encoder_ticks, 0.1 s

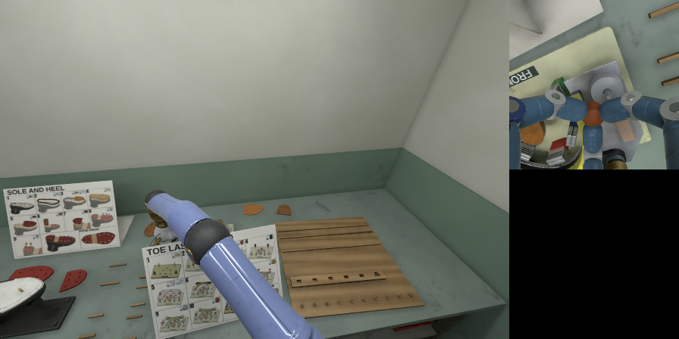R joints -36 65 -1 46 1 69 -3, 573 371 94, -1 0 -100, 78 62 -1, 13, tips 0 -15 132, 12 7 132, -13 6 132. Torso joints 582. Base. Camera 27 137 806, 82 -14 -56, -16 -99 0
1636,2790,2035,2575,2064,2832,2013,13,0,-15,132,12,7,132,-13,6,132,582,0,0,2048

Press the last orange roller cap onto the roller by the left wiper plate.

1625,2810,2038,2540,2062,2845,2014,0,0,-10,129,4,2,127,-6,2,127,582,0,0,2048
